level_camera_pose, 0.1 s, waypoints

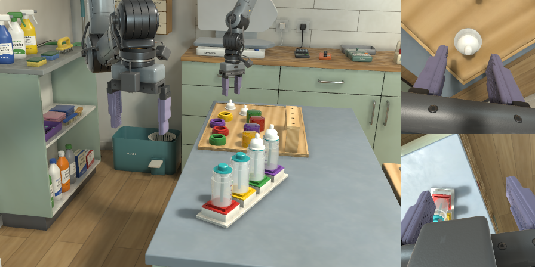R -117 324 927, 0 100 0, -95 0 32, 94. L 136 525 1927, 0 100 0, -84 0 -54, 50. Base. Camera 605, 1 35 94, 100 -2 0
R471581482500600500405500532094 L534631732500600500416500446050 B500500500

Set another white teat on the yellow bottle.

R471581482500600500405500531094 L534632732500600500416500446050
